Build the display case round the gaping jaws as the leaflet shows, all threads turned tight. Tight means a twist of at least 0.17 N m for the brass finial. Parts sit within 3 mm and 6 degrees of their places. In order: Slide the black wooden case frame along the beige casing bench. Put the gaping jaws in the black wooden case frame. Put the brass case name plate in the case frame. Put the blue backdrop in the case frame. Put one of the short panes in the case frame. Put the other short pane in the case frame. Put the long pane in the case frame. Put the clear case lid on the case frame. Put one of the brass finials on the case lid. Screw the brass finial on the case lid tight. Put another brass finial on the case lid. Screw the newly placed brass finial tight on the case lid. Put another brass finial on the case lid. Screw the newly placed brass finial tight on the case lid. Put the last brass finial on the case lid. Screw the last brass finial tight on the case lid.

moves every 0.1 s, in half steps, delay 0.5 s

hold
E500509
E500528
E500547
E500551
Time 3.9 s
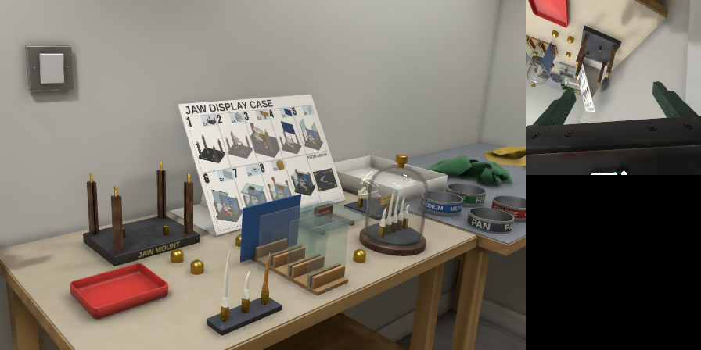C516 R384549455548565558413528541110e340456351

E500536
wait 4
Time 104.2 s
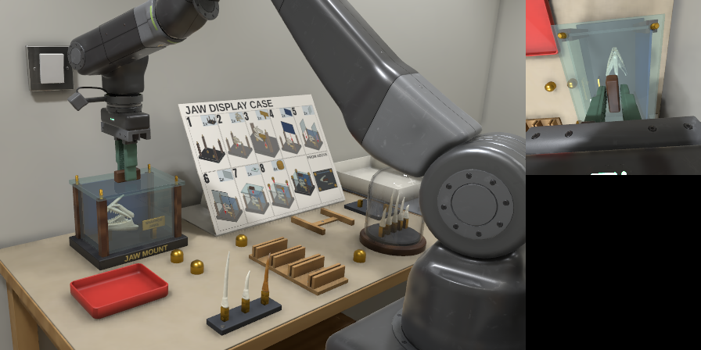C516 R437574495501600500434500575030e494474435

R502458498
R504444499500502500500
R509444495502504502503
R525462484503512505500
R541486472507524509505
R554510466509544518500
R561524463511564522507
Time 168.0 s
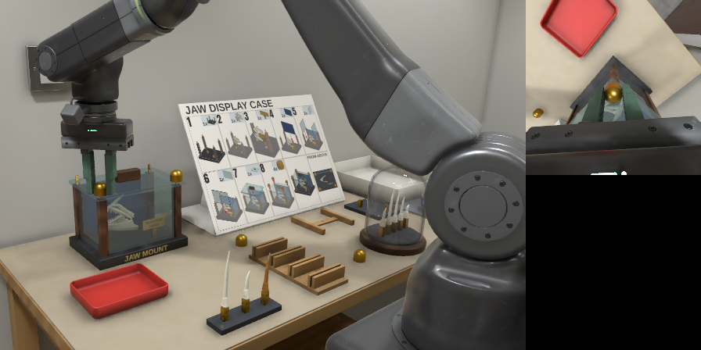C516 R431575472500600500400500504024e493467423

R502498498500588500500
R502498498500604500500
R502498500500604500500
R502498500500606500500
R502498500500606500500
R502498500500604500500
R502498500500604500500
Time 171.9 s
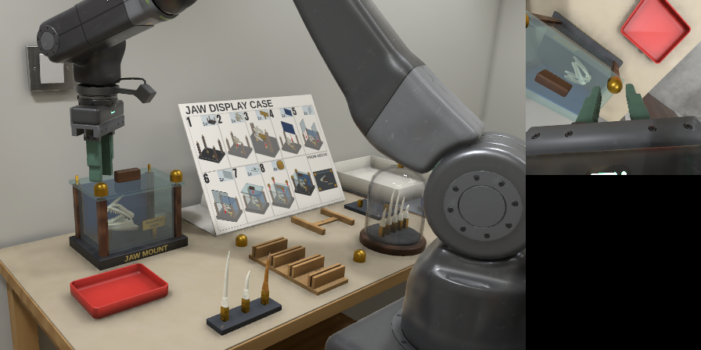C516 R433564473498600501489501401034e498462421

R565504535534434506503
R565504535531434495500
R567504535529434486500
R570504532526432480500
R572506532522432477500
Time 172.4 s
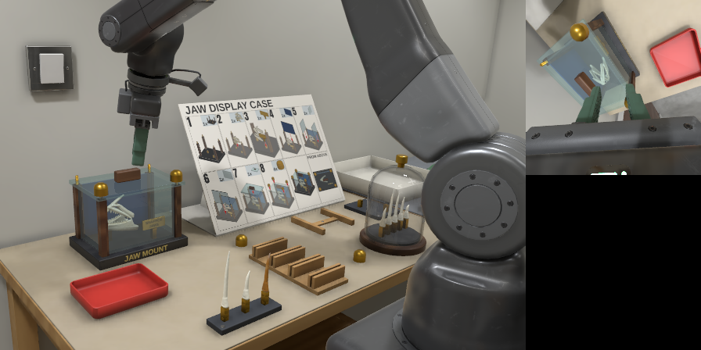C516 R449561483479596518533525409034e514450419

R572508532520432475500
R570510532520432475500
R568518529519432473500
R566528527515434472500
R559542522507434471500
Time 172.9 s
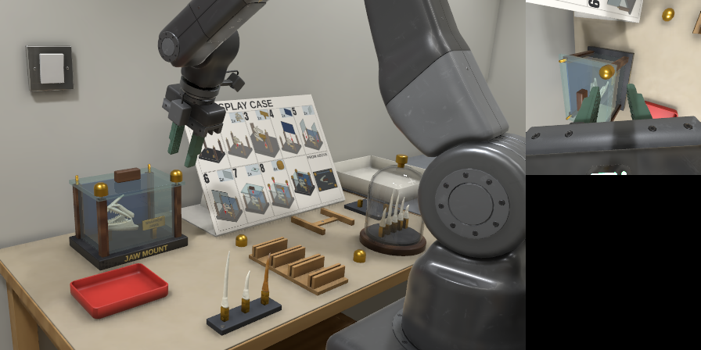C516 R468563493475593527582535455037e523447421

R550552516497434467500
R539566508485434467500
R530578503477438468500
R520588499476452474500
R511590494479466482500
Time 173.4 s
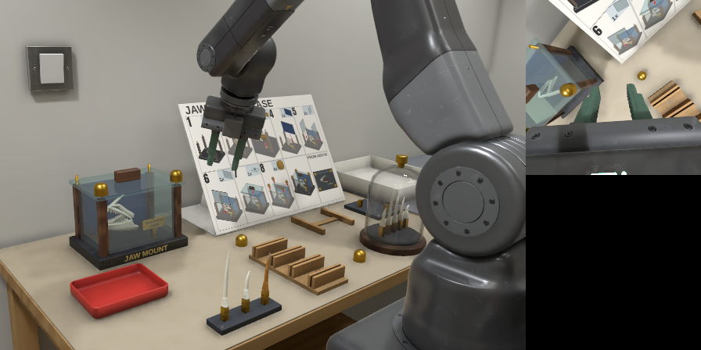C516 R484568500480594527598517513037e527447426

R505572495487480492500
R503548496
R502522498500500500500
hold
R500498498500500500500
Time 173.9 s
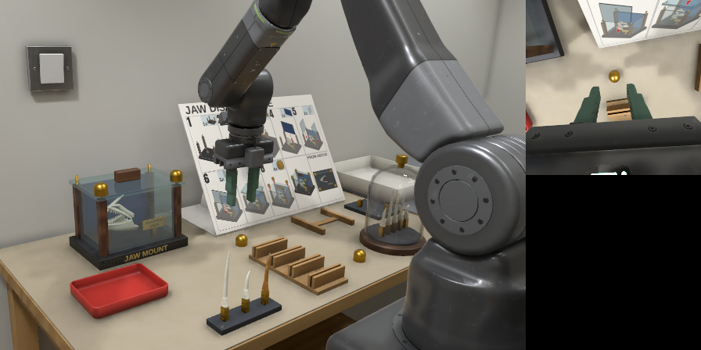C516 R493592502499600502577500564037e517463445

hold
hold
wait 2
R498500498
hold
R500498498
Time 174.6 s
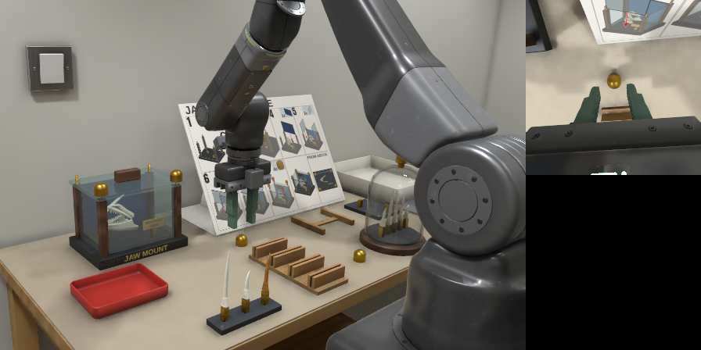C516 R493599502500600500575500566037e514467449

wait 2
R502510500500496500500
R504522503500492500500
R504534501500494500500
R502540498
R500536498
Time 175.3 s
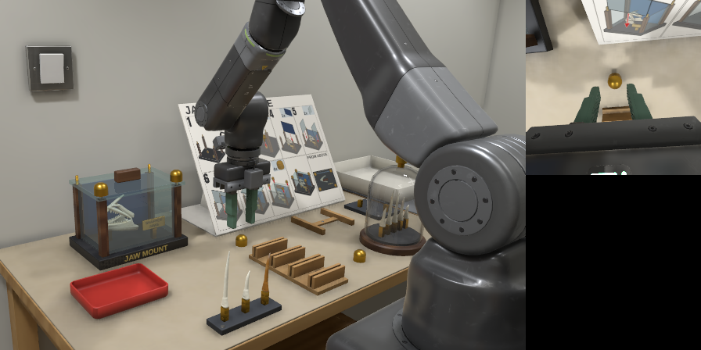C516 R493599502500600500575500566037e514467449

R500524500500498500481
R500512498
hold
R502498498502502500500
hold
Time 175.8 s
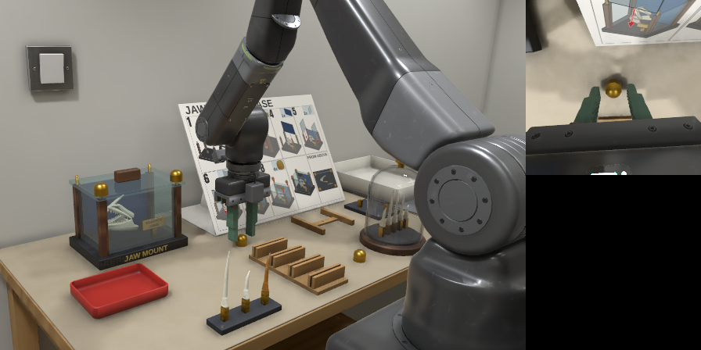C516 R493608502500600499572500569037e512473453

R500498498500500500500
R500498498500500500492
hold
hold
hold
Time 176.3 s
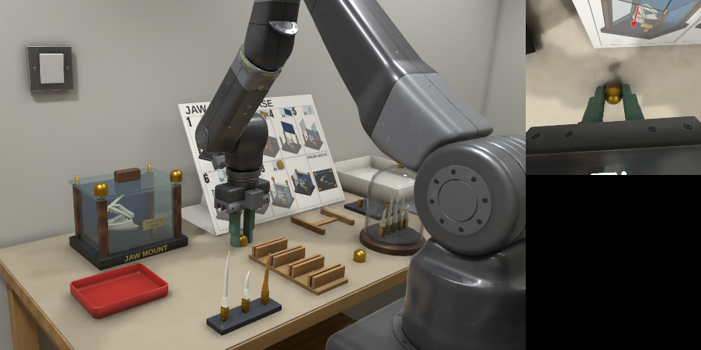C516 R493609502500600500572500569024e511474453

R500484500
R500466500
R500442498502496502500
R500424500508492503500
R500408502515482507500
R497400504522472512500
R491396505530460513500
R483396505535450510500
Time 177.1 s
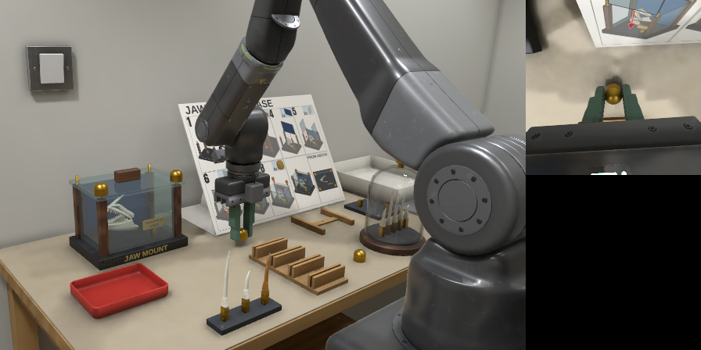C516 R493603502499600500572500570024e513469450

R465402502534442506500
R446414497529440499500
R426436492521440493500
R411456487516438490500
R401476486512438488500
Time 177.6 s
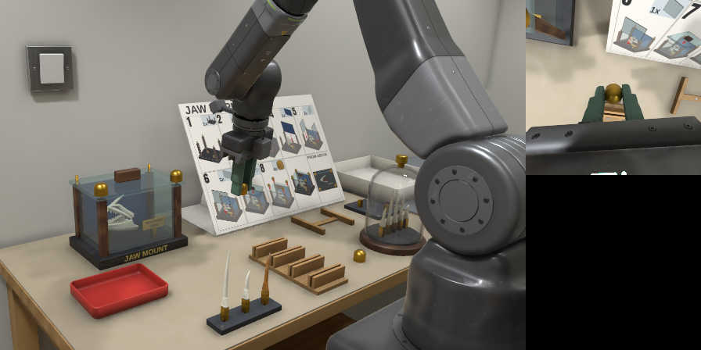C516 R492578503489598519552490585024e523454437

R397490485512440488500
R397498485512440490500
R399498483512438488500
R401498484509438485500
R402498482503440480500
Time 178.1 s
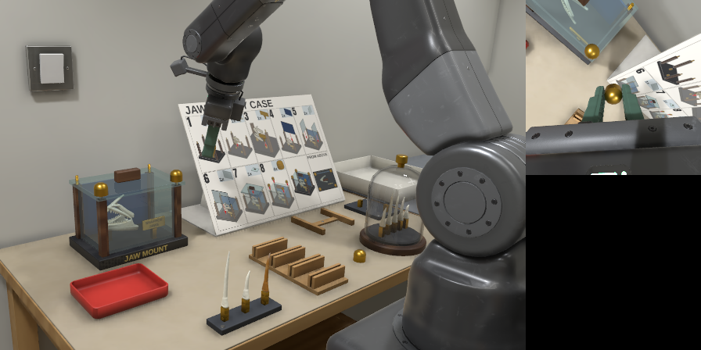C516 R470560502477593529490468594024e524448424

R404500482494442473500
R406500481487444467500
R410500481483454469500
R416504482482466473500
R434520485485476479500
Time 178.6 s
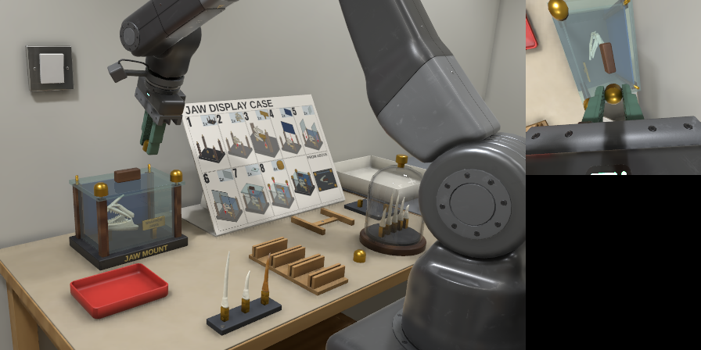C516 R441560497476594522436467570024e509456426

R453536490490486486500
R477540494
R492536497500498500500
R502520500
hold
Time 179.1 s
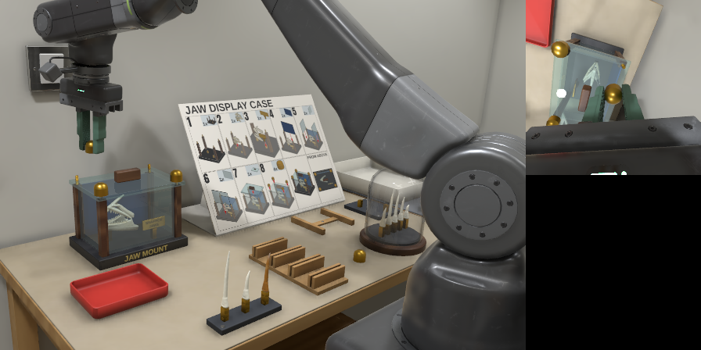C516 R417563493498600502409497541024e487480432

hold
hold
hold
hold
hold
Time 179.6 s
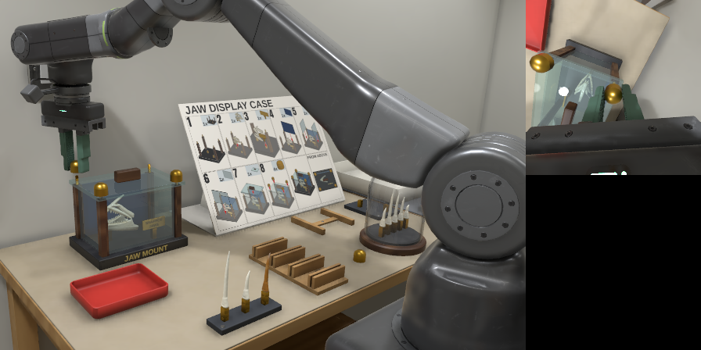C516 R414571492500600500407500538024e482487434

R504496501
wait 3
R502500498
R500504498
R500506498
R500506498
R500506498
R500508498
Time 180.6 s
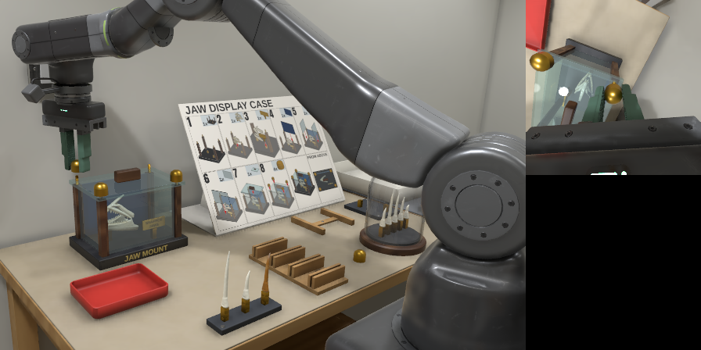C516 R414570492500600500408500538024e482487434

R502508500
R504506501
R504504501
hold
hold
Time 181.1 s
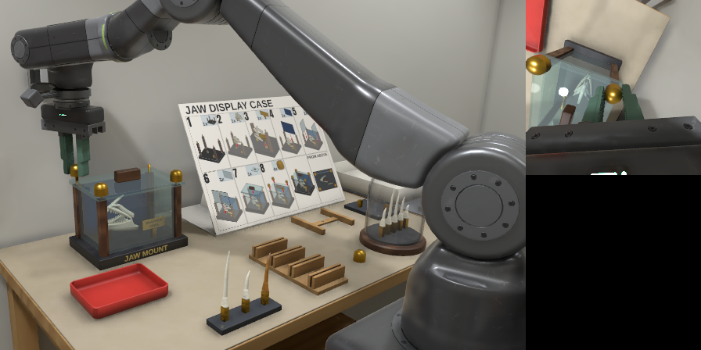C516 R413573492500600500408500538024e482488434

R502498498500544500500
R502498500500590500500
R502498500500606500500
R504498501502606500500
R504498501502606500500
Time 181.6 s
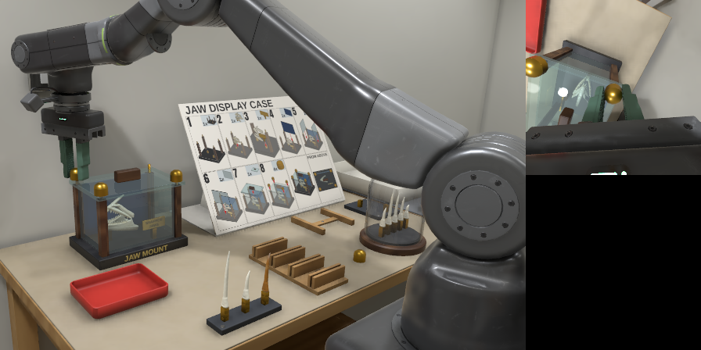C516 R413574492500600500408500538024e481489434

R504498499500606500500
R504498499500606500500
R504498499500606500500
R504498499502606500500
R504498499502606500500
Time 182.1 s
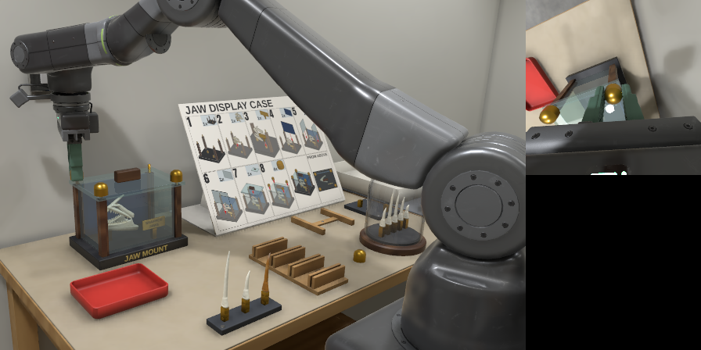C516 R413574492500600501476500597024e481489434

R504498499500606500500
R504498499500606500500
R504498499502606500500
R504498499502606502500
R502498498500606502500
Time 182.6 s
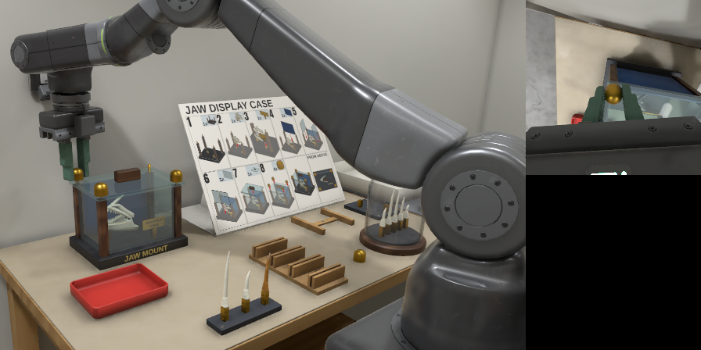C516 R413574492500600501569499572024e481489434

R502498498500606502500
R502498498500606502500
R502498498500606500500
R502498498500606500500
R502498498502598502510
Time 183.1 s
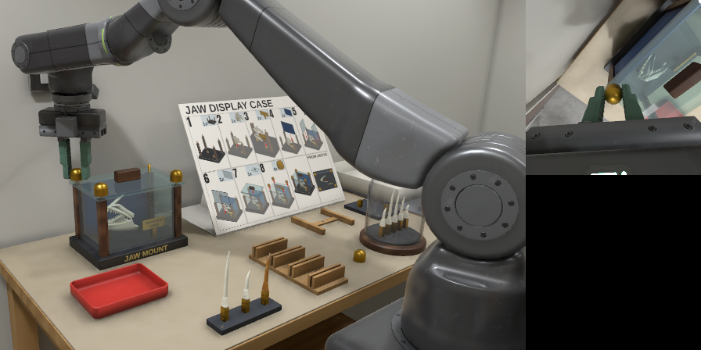C516 R414574492500600501599500490024e481489434

R502498498502562502508
R502498498500522500500
hold
R502498500500492500500
R502498500500454500500
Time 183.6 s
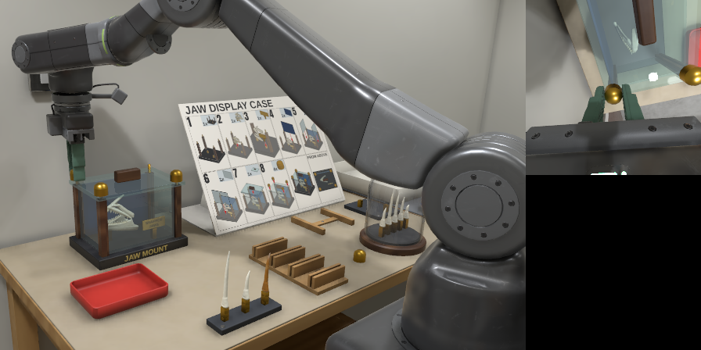C516 R414574492500600500537500407024e482489434

R502500498500412500500
R502500498500394500500
R502498498500392500500
R502496500500390500500
R502496500498390500500
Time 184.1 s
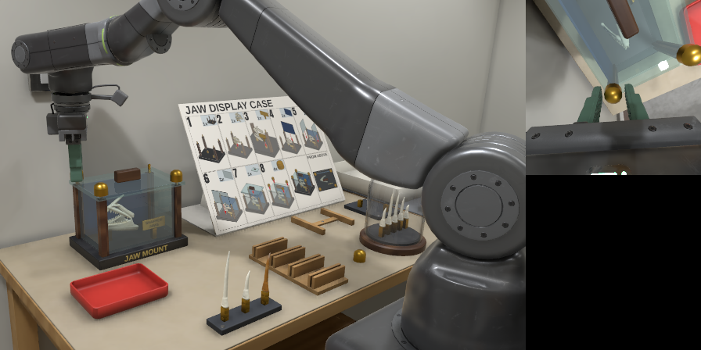C516 R414574492500600500535500406032e481489434

R502498500498390500500
R504500499500390500500
R504498499500392500500
R502496498500392500500
R502498500500390500500
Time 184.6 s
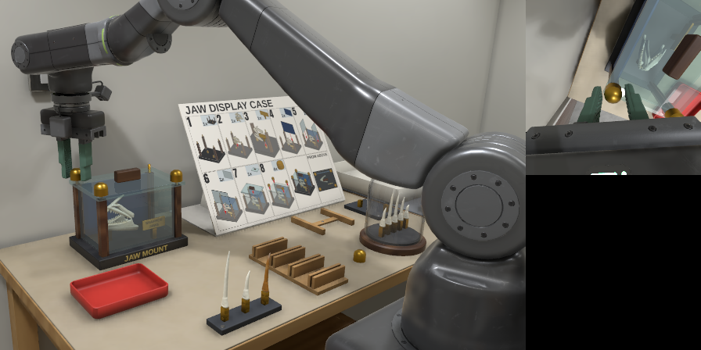C516 R413574492500600500599500489032e481489434

R502498500500390498500
R502498500500392498500
R502500498500392500500
R504498499500390500500
R504498499500390500500
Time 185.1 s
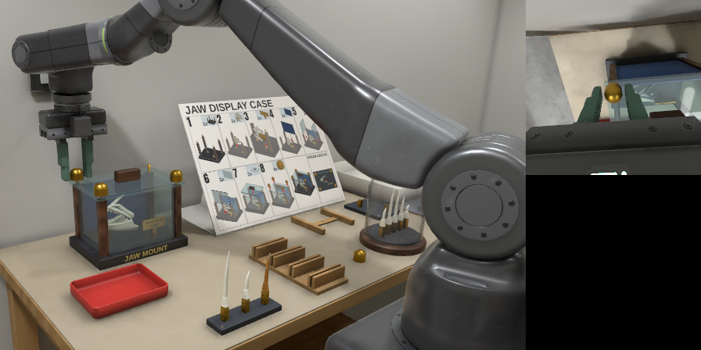C516 R414574492500600500568500573032e481489434

R502498500500390500500
R502498500500390498500
R502498500500392498500
R502498498498400500486
R502498498500436500500
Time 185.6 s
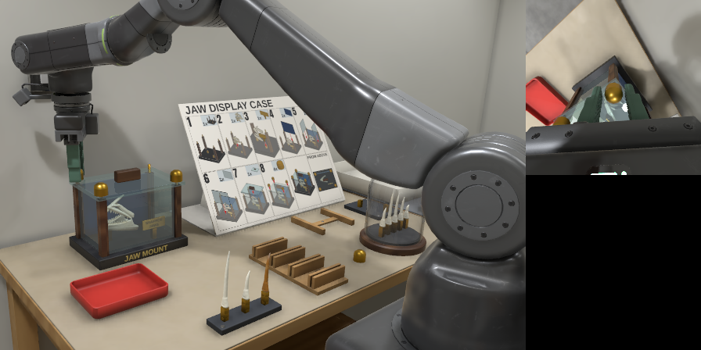C516 R414574492500600501461499592032e481489434

hold
hold
hold
hold
R504498501500500500492
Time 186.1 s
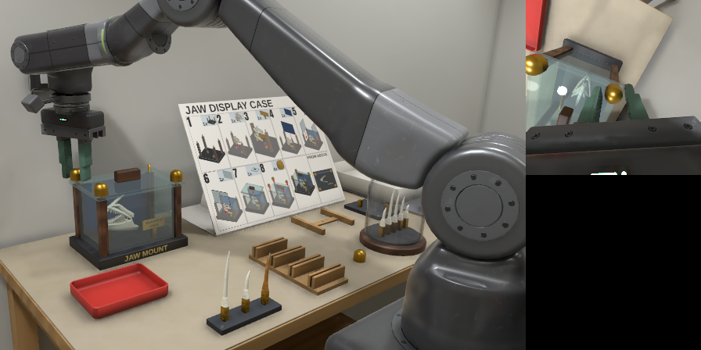C516 R414574492501600500405500531032e481489434

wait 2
R504498501500546502500
R504498501500592502500
R504498501500608500500
R504498501500610500500
R504498499500610500500
R504498499502610500500
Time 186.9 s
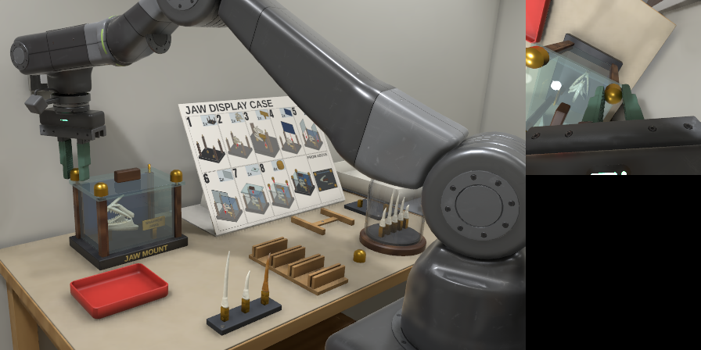C516 R413574492500600501408500540024e481489434

R504498499502610500500
R504498499500610502500
R504498499500610502500
R504498499500610500500
R504498499500610500500
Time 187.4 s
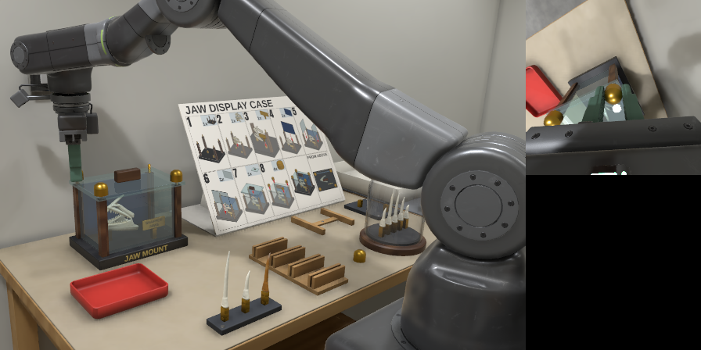C516 R413574492501600500487500599024e481489434

R504498499500610500500
R504498499500610500500
R505498497500610500500
R503498496500610500500
R503498496502610500500
